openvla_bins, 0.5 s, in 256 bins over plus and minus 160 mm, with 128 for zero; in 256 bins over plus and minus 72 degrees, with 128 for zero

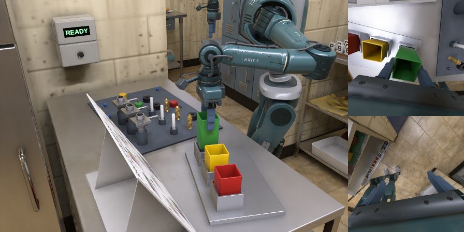R 216 -470 1788, 2 89 45, 24 -44 87, 110. L 101 16 946, 2 89 45, -16 -44 88, 56. Base. Camera 1475, -2 -89 -45

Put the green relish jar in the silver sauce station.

128 128 128 128 128 128 255 128 136 132 128 128 128 117 128 128 128
